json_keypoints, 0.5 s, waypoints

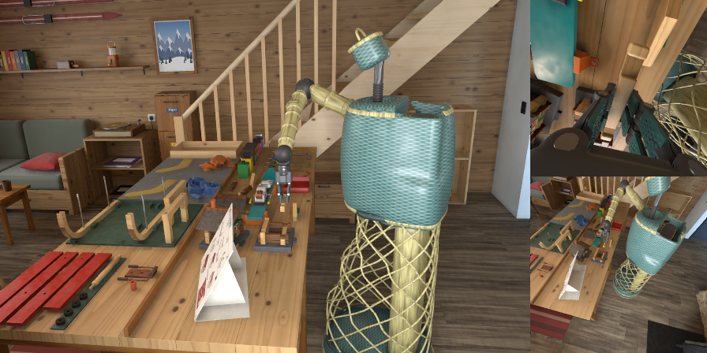R 481 55 141, -6 17 -98, -94 -33 0, 21. Base. Camera -394 1870 951, 45 -83 -32, -89 -46 -4
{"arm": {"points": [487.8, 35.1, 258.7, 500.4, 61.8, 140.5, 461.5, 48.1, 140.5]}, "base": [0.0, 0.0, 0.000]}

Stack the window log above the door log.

{"arm": {"points": [411.6, 193.3, 252.5, 419.9, 220.0, 134.6, 388.4, 208.6, 134.6]}, "base": [0.1, 0.0, 0.000]}
